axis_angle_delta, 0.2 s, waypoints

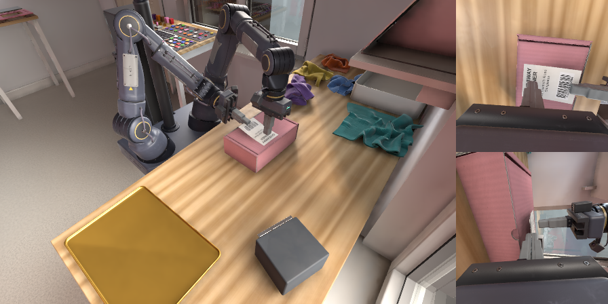R 402 57 93, 98 -2 -21, 21 0 98, 0. L 493 57 105, 0 -7 -100, -100 1 0, 0. Base. Camera 854 -476 606, -52 51 -68, 72 70 -3

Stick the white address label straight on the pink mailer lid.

right position: 0.0 0.0 0.0; rotation: 0.24 0.95 -0.21 0.1
left position: -0.1 0.0 -1.7; rotation: -0.91 -0.36 -0.22 0.7; gripper: 0.0
base: 0.0 0.0 0.0
